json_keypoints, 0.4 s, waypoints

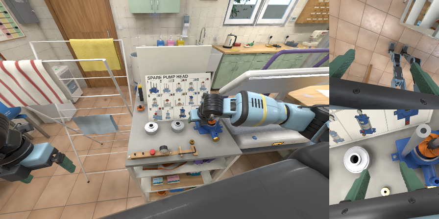R 468 -288 116, 46 -7 -88, -15 -99 0, 60. L 321 296 180, 0 0 -100, 0 -100 0, 110. Base. Head -14 41. Camera 102 -21 565, 73 -19 -66, -25 -97 0
{"right": {"points": [412.6, -279.9, 221.8, 474.1, -248.7, 115.8, 462.0, -327.5, 115.6]}, "left": {"points": [321.1, 295.4, 299.8, 320.9, 230.5, 179.7, 320.9, 360.5, 179.9]}, "base": [0.0, 0.0, 0.000], "head": [-0.248, 0.719]}

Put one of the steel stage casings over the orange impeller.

{"right": {"points": [464.7, -146.2, 222.7, 526.2, -115.0, 116.7, 514.2, -193.7, 116.5]}, "left": {"points": [320.8, 295.6, 300.2, 320.7, 230.6, 180.2, 320.7, 360.6, 180.3]}, "base": [-0.1, -0.2, 0.000]}
